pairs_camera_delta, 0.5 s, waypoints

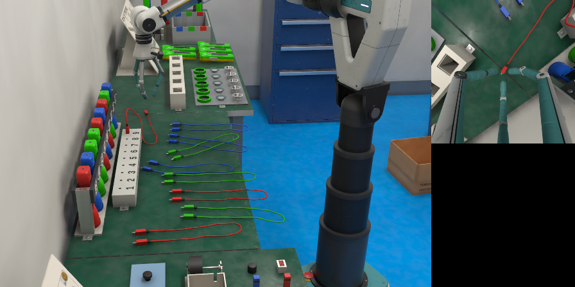R -258 -187 2078, 1 89 46, -94 16 -30, 30, tips 0 -22 200, 18 11 200, -18 11 200. Base. Camera 863, 0 -89 -45

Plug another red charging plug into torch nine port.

position x=-3 y=+3 z=+13 rotation rx=+0.0 ry=+9.8 rz=+4.9 grip=+1 index index_x=+0 index_y=+0 index_z=+0 middle middle_x=+0 middle_y=+0 middle_z=+0 | base forward=+0 left=+0 turn_left=+0.0
